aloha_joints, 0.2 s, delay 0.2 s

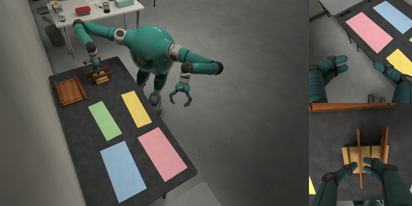R joints 100 101 -57 133 -76 87 5, 392 -291 84, 1 1 -100, -59 -81 -1, 13, tips 0 -16 145, 12 14 146, -12 14 146. L joints 21 95 38 122 -101 88 -41, 498 422 188, 57 12 -82, 20 -98 0, 56, tips 0 37 134, 12 -36 136, -12 -36 136. Torso joints 317. Base. Camera 1263 549 1136, -58 -23 -78, -41 91 4
[0.368, 1.659, 0.656, 2.122, -1.763, 1.535, -0.716, 0.44, 0.000, 0.037, 0.134, 0.012, -0.036, 0.136, -0.012, -0.036, 0.136, 1.743, 1.764, -1.000, 2.319, -1.322, 1.518, 0.082, 0.10, 0.000, -0.016, 0.145, 0.012, 0.014, 0.146, -0.012, 0.014, 0.146, 0.317, 0.000, 0.000, 0.000]

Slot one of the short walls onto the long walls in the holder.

[0.368, 1.660, 0.655, 2.121, -1.763, 1.534, -0.716, 0.44, 0.000, 0.038, 0.134, 0.012, -0.036, 0.135, -0.012, -0.036, 0.136, 1.727, 1.756, -1.008, 2.319, -1.340, 1.501, 0.087, 0.10, 0.000, -0.016, 0.145, 0.012, 0.014, 0.146, -0.012, 0.013, 0.147, 0.317, 0.000, 0.000, 0.000]
